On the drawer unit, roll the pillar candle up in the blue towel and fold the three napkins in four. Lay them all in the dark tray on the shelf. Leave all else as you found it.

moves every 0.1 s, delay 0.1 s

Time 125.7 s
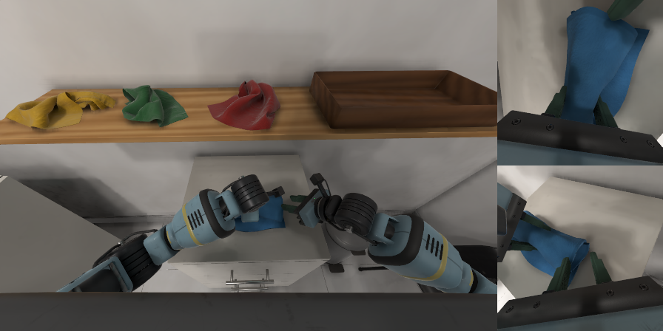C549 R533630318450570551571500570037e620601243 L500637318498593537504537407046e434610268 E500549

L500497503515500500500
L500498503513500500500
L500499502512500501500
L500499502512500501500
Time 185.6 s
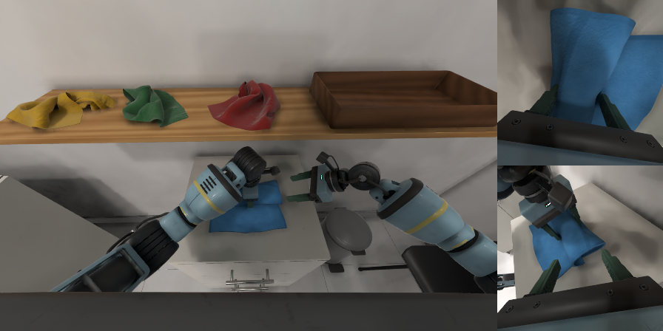C549 R536625329427564523530500595076e622591255 L500641331500599512506513401069e444604275 E500549

L500498505500500500495
L500497505
L500498505500500500495
L500499503
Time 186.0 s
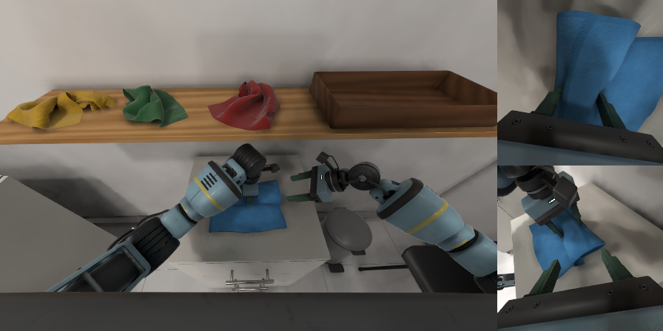C549 R536625329427564523530500595076e622591255 L500640333500599512506512401059e445602276 E500549

L500500501500500500495
hold
L500500501500500500495
hold
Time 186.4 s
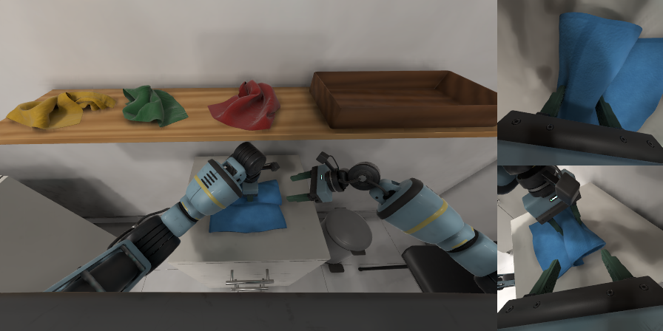C549 R536625329427564523530500595076e622591255 L500640334500599512506512401054e445602276 E500549

L500500500501500500495
hold
L500501500500500500495
hold
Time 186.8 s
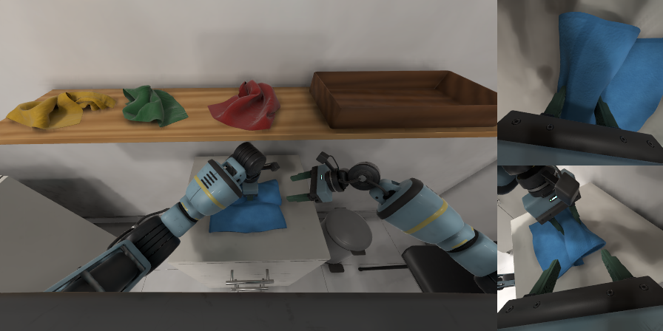C549 R536625329427564523530500595076e622591255 L500640334500599513506513401047e445602276 E500549

L500500500500500501495
hold
hold
L500497499507500500500
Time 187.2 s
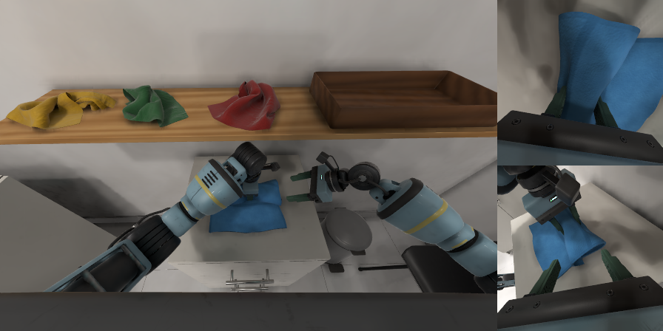C549 R536625329427564523530500595076e622591255 L500640334499599512506512401046e445602276 E500549

L500493498514500500500
L500493497516500501500
L500495497516500501500
L500497498516500501500
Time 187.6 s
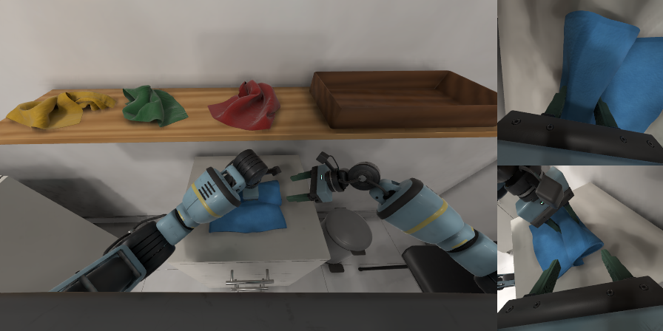C549 R536625329427564523530500595076e622591255 L500638333498595531506531405046e440606272 E500549

L500497497516500501500
L500496497516500501500
L500497497516500501500
L499498497516500501500
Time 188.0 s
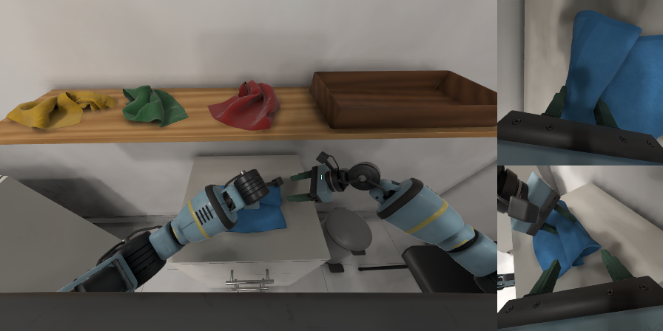C549 R536625329427564523530500595076e622591255 L500637332497586550505551414045e436609269 E500549

L500499497516500501500
L500499497516500501500
L500499497516500501500
L500499497516500501500
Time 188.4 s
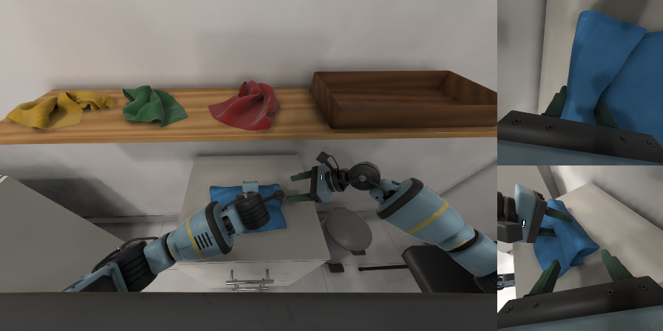C549 R536625329427564523530500595076e622591255 L500637330495569572504572431045e431613263 E500549

L500500497516500501500
L500501497516499501500
L499500498515499501500e495503495
L500500498510500500500
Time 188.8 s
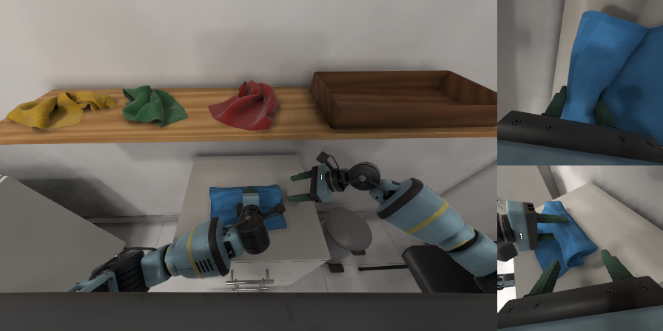C549 R536625329427564523530500595076e622591255 L500637329494553585503585447045e430615260 E500549

hold
hold
hold
L500499500
L500500500
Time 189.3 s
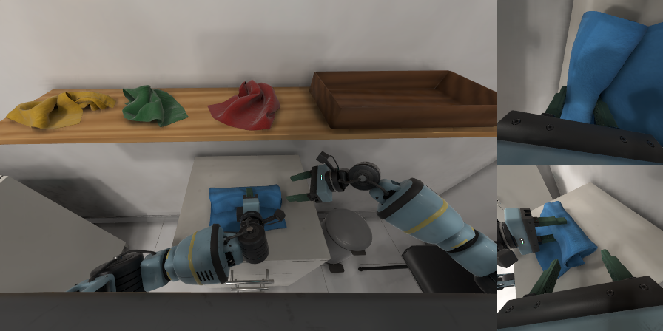C549 R536625329427564523530500595076e622591255 L500637329494545589503589455045e429615260 E500549

L500501500
L500502500
hold
hold
L500498502500500500514
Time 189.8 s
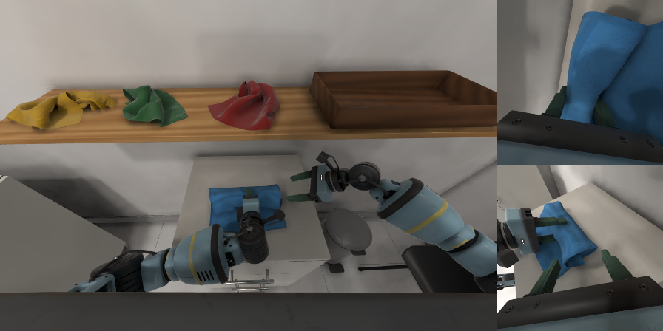C549 R536625329427564523530500595076e622591255 L500637329494545589503589455045e429615260 E500549

L500494501500500500518
L500490494
L500491484499500501505
L500488480
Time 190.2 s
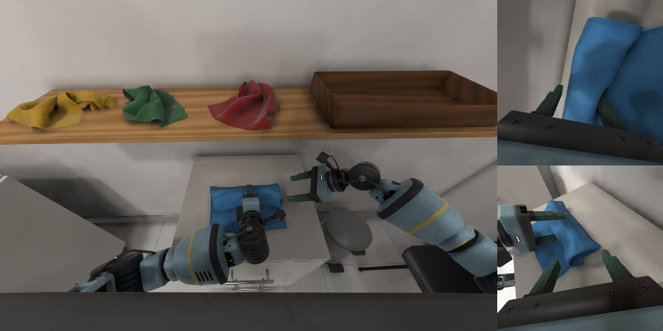C549 R536625329427564523530500595076e622591255 L500634327494545589503589455067e429615260 E500549

L500487480499500500508
L500490487495500499500
L500494495490500499508
L500495498487500500500
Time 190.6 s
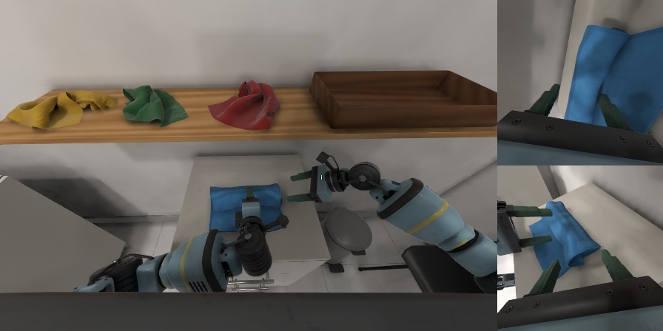C549 R536625329427564523530500595076e622591255 L500630321495550586503587450082e429616258 E500549

L500495498486500500508e506495508
L500495498486500499500
L500494498487500499508
L500495498487500499500
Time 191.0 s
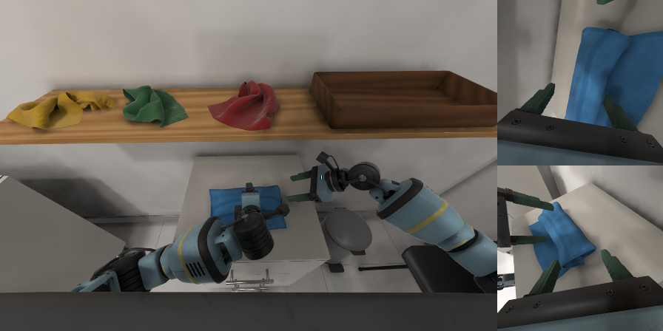C549 R536625329427564523530500595076e622591255 L500628320495567574504575434098e431615261 E500549

L500495498488500499500
L500497499492500500500
hold
L500500500
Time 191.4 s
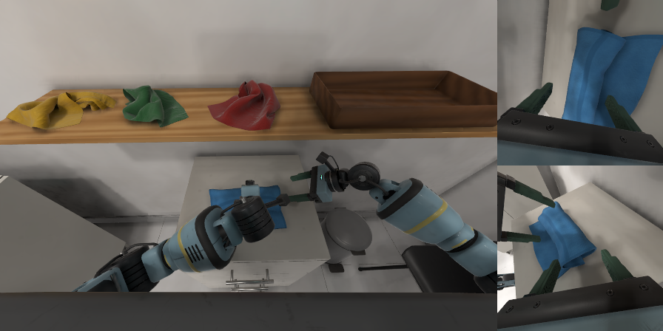C549 R536625329427564523530500595076e622592255 L500626319496577564505564423099e434614263 E500549

hold
L500501501500500500504
L500504505495500500500
L500508509491500499505
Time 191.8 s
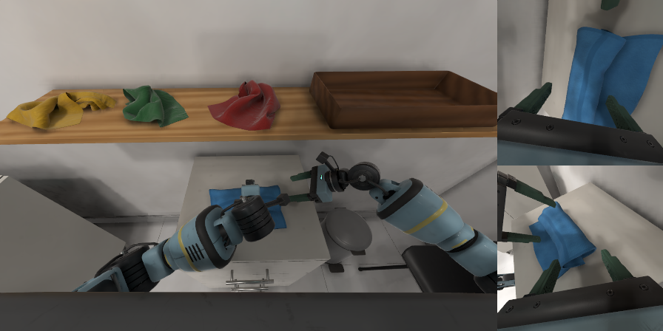C549 R536625329427564523530500595076e622592255 L500626319496577563505563423103e435614263 E500549

L500509512489500499500
L500510512488500499503
L500509511488500499500
L500510510489500500497
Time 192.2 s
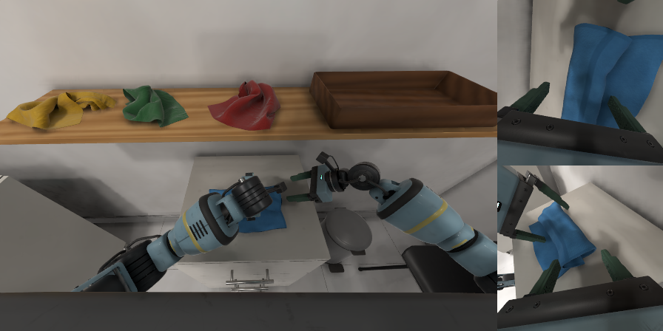C549 R536625329427564523530500595076e622592255 L500630324497587549506549413110e437612265 E500549

L500512507489500500500
L500514503489500499496
L500514501489500499500
L500514501488500499495
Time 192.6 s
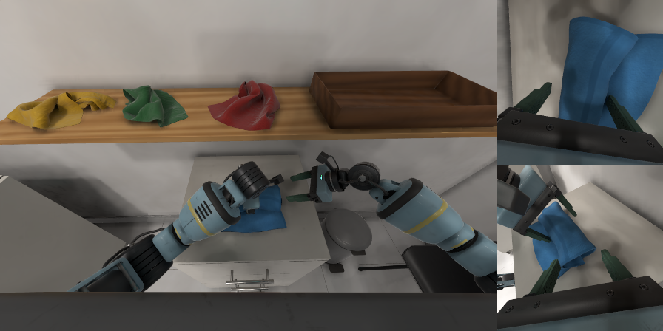C549 R536625329427564523530500595076e622592255 L500637327498595532506532405103e441610268 E500549

L500513502487500499500
L500510501486500500500
L500505500491500500500
hold
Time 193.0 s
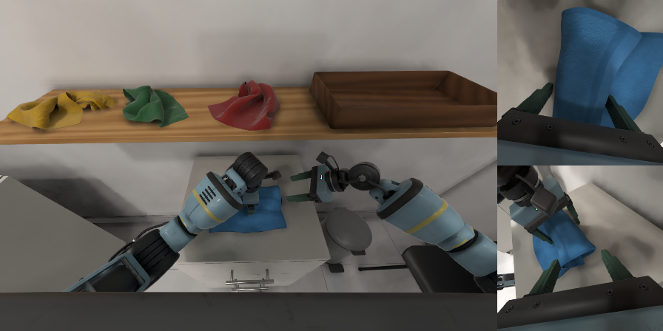C549 R536625329427564523530500595076e622591255 L500641327499599514506514401098e445608270 E500549

L500500500
hold
L500500500500500500495
hold
L500499501500500500495
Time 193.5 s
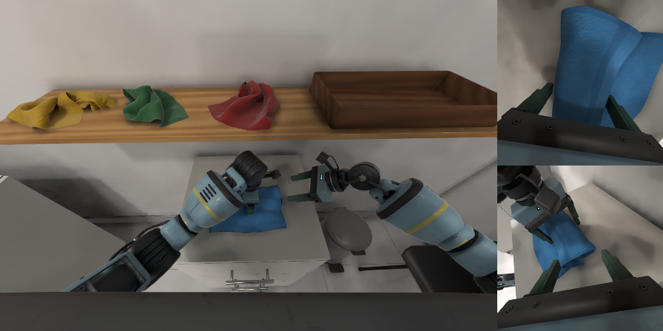C549 R536625329427564523530500595076e622591255 L500641327499599514507514401093e445608271 E500549

hold
L500500501500500500496
hold
L500500500
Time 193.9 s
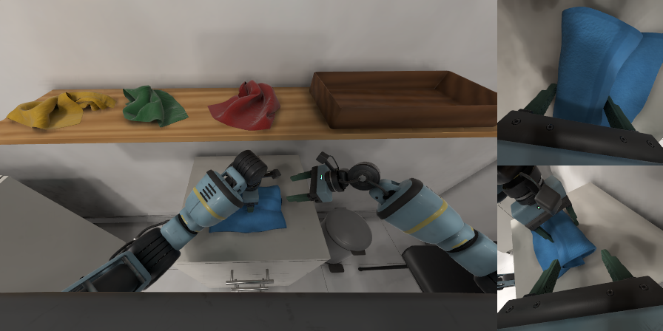C549 R536625329427564523530500595076e622592255 L500641328499599514507514401085e445607271 E500549

hold
L500500500500500500495
hold
L500499500500500500495
hold
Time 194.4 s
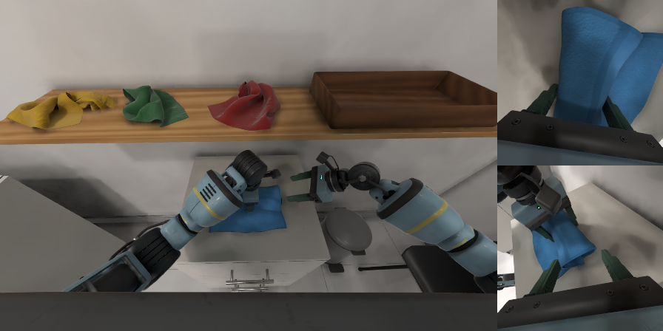C549 R536625329427564523530500595076e622592255 L500641328499599514507514401075e445607271 E500549

L500500500500500500497
hold
L500500500500500500495
hold
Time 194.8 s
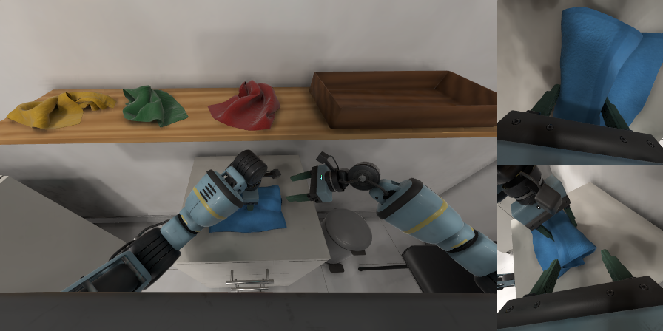C549 R536625329427564523530500595076e622592255 L500641328499599514507514401072e445607271 E500549

L500499501500500500495
hold
L500499501500500500495
hold
